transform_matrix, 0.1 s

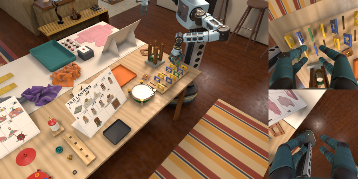R 379 -319 275, 1 0 -100, -31 -95 -1, 36, tips 19 -26 131, 19 26 131, -19 26 131, -19 -25 131. L 327 397 161, 0 0 -100, 98 22 0, 31, tips 19 23 131, 19 -24 131, -19 -24 131, -19 23 131. Base. Camera 979 1539 1157, -17 -67 -72, -97 26 -1
right matrix: 0.952 -0.305 0.006 0.379 -0.305 -0.952 0.004 -0.319 0.005 -0.006 -1.000 0.275; gripper: 0.036; thumb: 0.019 -0.026 0.131; index: 0.019 0.026 0.131; middle: -0.019 0.026 0.131; ring: -0.019 -0.025 0.131
left matrix: -0.216 0.976 0.000 0.327 0.976 0.216 -0.004 0.397 -0.003 -0.001 -1.000 0.161; gripper: 0.031; thumb: 0.019 0.023 0.131; index: 0.019 -0.024 0.131; middle: -0.019 -0.024 0.131; ring: -0.019 0.023 0.131
base: 0.000 0.000 0.000

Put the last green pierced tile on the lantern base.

right matrix: 0.952 -0.305 0.007 0.379 -0.305 -0.952 0.003 -0.319 0.005 -0.005 -1.000 0.275; middle: -0.019 0.025 0.131; ring: -0.019 -0.026 0.131
left matrix: -0.454 0.891 0.000 0.305 0.891 0.454 -0.004 0.436 -0.003 -0.002 -1.000 0.122; thumb: 0.019 0.024 0.131
